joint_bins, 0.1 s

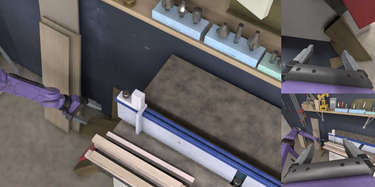R joints 137 68 92 113 129 63 -40, 388 -98 1444, 29 90 -33, 96 -26 14, 94. L joints 143 93 -11 88 34 -14 -23, 457 546 798, 74 -14 -66, -67 -12 -73, 94. Torso joints 801. Camera 436 -423 2422, 13 53 -84, 98 -21 2

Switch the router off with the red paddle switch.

128 128 128 128 128 128 128 255 131 129 125 127 127 128 129 255 128
